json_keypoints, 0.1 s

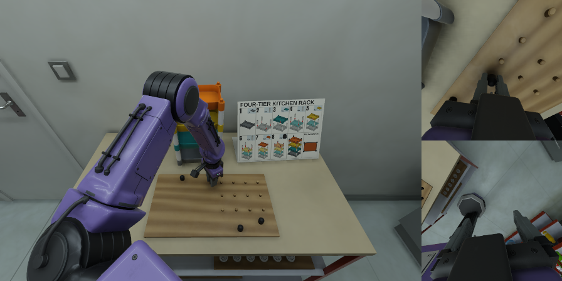R 373 -453 474, 0 0 -100, 0 -100 0, 94. L 493 335 36, 0 0 -100, -37 -93 0, 21. Base. Head 38 44. Camera 116 51 734, 57 44 -69, 61 -79 0
{"right": {"points": [373.1, -453.4, 594.4, 373.0, -396.4, 474.4, 373.0, -510.4, 474.4]}, "left": {"points": [493.3, 334.6, 156.3, 485.7, 315.8, 36.2, 500.6, 353.8, 36.3]}, "base": [0.0, 0.0, 0.000], "head": [0.656, 0.761]}

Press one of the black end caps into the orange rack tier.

{"right": {"points": [372.5, -453.7, 594.5, 372.5, -396.6, 474.6, 372.6, -510.6, 474.5]}, "left": {"points": [492.9, 333.9, 212.4, 488.7, 324.8, 92.4, 496.1, 343.5, 92.5]}, "base": [-0.1, -0.1, 0.000], "head": [0.654, 0.761]}
